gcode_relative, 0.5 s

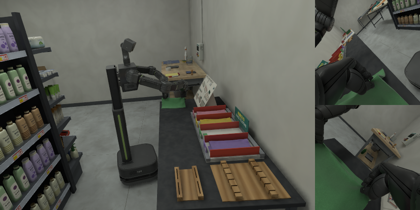R 558 -78 86, 1 3 -100, 25 97 3, 0, tips 14 27 104, 18 39 104, 3 37 105, -11 38 103, -24 40 92. L 380 -31 89, -1 -3 -100, 25 97 -3, 0, tips 13 -28 104, 18 -40 105, 4 -39 105, -10 -38 102, -23 -39 92. Base. Camera -40 -1929 782, 16 92 -37, 97 -21 -10

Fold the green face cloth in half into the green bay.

T1 G91 G1 X0.5 Y-1.2 Z61.1
T2 G91 G1 X-0.3 Y-1.8 Z63.8
